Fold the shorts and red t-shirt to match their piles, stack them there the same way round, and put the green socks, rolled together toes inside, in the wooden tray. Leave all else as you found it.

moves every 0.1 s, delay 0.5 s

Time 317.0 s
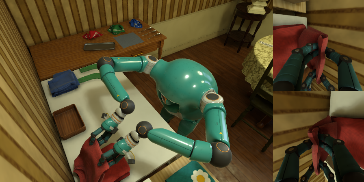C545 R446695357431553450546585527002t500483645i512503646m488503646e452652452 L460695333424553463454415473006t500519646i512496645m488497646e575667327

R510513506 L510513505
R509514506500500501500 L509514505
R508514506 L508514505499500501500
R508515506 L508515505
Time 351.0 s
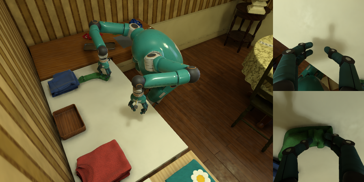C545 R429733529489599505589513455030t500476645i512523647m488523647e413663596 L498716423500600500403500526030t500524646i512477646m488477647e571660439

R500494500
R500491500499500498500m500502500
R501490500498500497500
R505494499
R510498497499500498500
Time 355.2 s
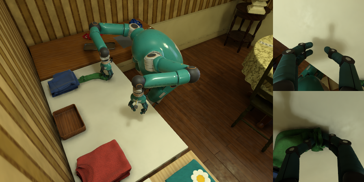C545 R435736527494600504589507455013t500486644i512515646m488516646e413665594 L498716423500600500403500526030t500524646i512477646m488477647e571660439

R496499501496500492500i500502501
R496499502497500492500t500496502
R496499502497500493500m500500501
Rt500498501
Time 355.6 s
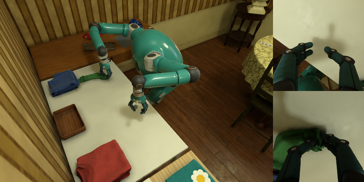C545 R433736528502600499589498455006t500489645i512511646m488513646e411668600 L498716423500600500403500526030t500524646i512477646m488477647e571660439

R499500500499500499500
hold
hold
R500500501499500497500t500505500i500495500m500494500e500498504
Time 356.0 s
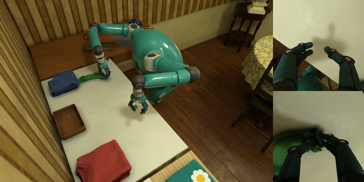C545 R432735528513599494588485456007t500487645i512512647m488512646e410672606 L498716423500600500403500526030t500524646i512477646m488477647e571660439

R499499501497500494500t500506500e499504509
R497498501496500491500t500506499i500494499m500493499
R497498501495500489500t500507499i500493499m500492499
R497497501494500489500t500503499i500493499m500492499
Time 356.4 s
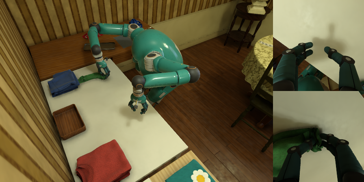C545 R431735528515598492588483456008t500486646i512512647m488512647e410672607 L498716423500600500403500526030t500524646i512477646m488477647e571660439

R497497501494500489500i500493499m500492499
R497497501494500488500t500504498m500495497
R497498501494500488500t500513495i500491496m500490495
R497499502495500489500t500523489i500484492m500482491
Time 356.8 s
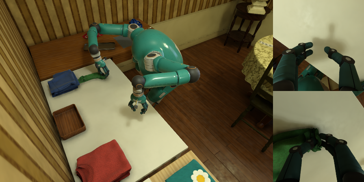C545 R431734529527595487585469457002t500489647i512509648m488508648e409675611 L498716423500600500403500526030t500524646i512477646m488477647e571660439

R496498502495500489500t500532481i500476486m500475486
R496498502494500488500t500534479i500474485m500473484e501511508
R497498501494500488500t500533479i500475485
R497499501494501489500
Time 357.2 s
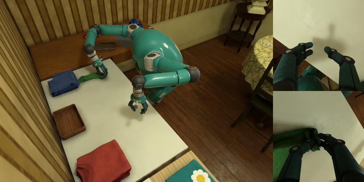C545 R430733529543587478578451461001t500488647i512507648m488506648e409681617 L498716423500600500403500526030t500524646i512477646m488477647e571660439

R496499502494500489500
R495498502494500488500
R497499501495500488500
R498500501496500491500
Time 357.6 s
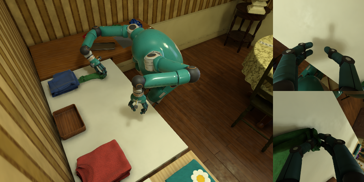C545 R429732530558576471568435466000t500490646i512506648m488506648e409686620 L498716423500600500403500526030t500524646i512477646m488477647e571660439

R498499501497500494500
Rt500532480
hold
hold
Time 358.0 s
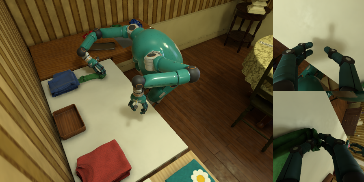C545 R428731530570563465556422472000t500491646i512506648m488507648e410693622 L498716423500600500403500526030t500524646i512477646m488477647e571660439

R496500502500500499500
R493500504
R492500504499500499500
R492499504
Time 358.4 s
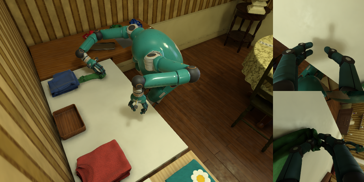C545 R427731531573558463552418474000t500491646i512506648m488507648e411696622 L498716423500600500403500526030t500524646i512477646m488477647e571660439

R492500504500500500500
R493501503501500501500
R495501502
hold
hold
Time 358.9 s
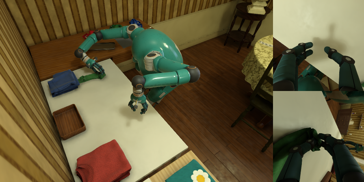C545 R424731532574556463550417475000t500491646i512506648m488507648e411696623 L498716423500600500403500526030t500524646i512477646m488477647e571660439

hold
hold
hold
hold
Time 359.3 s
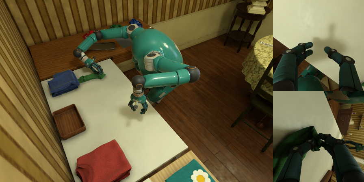C545 R422731533573557463551418474000t500491646i512506648m488507648e411696623 L498716423500600500403500526030t500524646i512477646m488477647e571660439

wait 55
R500500500503500507500t500529482i500478487m500476486
R499499501507500514500t500512492i500494494m500492493e497478500
R498498501508500517500t500489499i500515499m500514498
R498498501508500517500t500478500i500522500m500521499
R498498501508500517500t500475501i500524500m500525500
R498499501509500517500t500484500i500515500m500516500
R498499501509500516500t500495500i500506500m500506500
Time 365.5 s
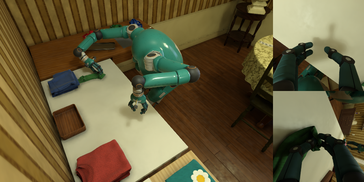C545 R421731533567566466559425470000t500491646i512507647m488507648e410692623 L498716423500600500403500526030t500524646i512477646m488477647e571660439

R499500501508500516500t500501500i500501500
R499501501508499516500i500499500
R499502501508499517500e501479488
R499502501508500517500
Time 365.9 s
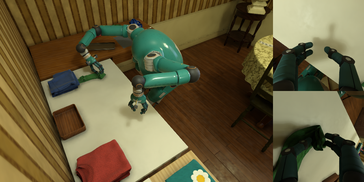C545 R420730534548585476576447462044t500468646i512530646m488530646e409682621 L498716423500600500403500526030t500524646i512477646m488477647e571660439

R499501501508500516500
R498501501507500513500
R497500501505500511500
R498501501504500507500
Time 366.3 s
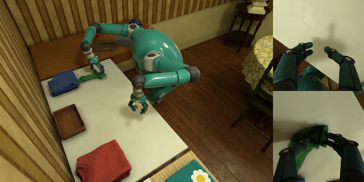C545 R419731535526596487586471457044t500469645i512530647m488530647e409674617 L498716423500600500403500526030t500524646i512477646m488477647e571660439

R498501502503500504500
R498501501502500503500
R500501500501500503500
hold
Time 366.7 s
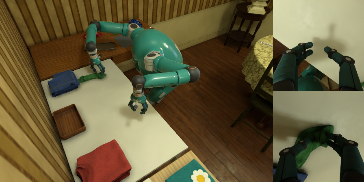C545 R417731535505600497589494455044t500469645i512530647m488530647e410668612 L498716423500600500403500526030t500524646i512477646m488477647e571660439

R500500500
hold
hold
R500497500501500501500t500508500i500492500m500492500
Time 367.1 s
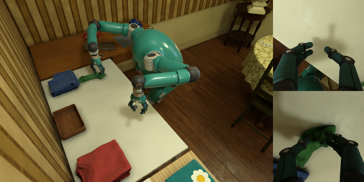C545 R417732536500600500589501455044t500469645i512530647m488530647e410667610 L498716423500600500403500526030t500524646i512477646m488477647e571660439

R501493500501500502500t500512500i500488500m500488500
R503490499502500503500t500511500i500488500m500488500
R505490498502500505500t500507498i500494499m500494499
R508492496503500506500t500503500i500498500m500497500
R511495495504500507500t500507498i500495499m500495499
R512498494504500507500t500515494i500488496m500488496
